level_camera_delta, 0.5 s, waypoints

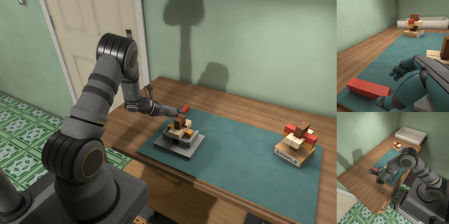R 12 586 811, 36 67 65, 87 1 -49, 46, tips 13 10 104, 18 69 105, 3 69 106. Base. Camera 1462, -2 58 81, 100 4 0

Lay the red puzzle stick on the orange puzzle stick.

R506523510500500500482t500508500i500490500m500488500
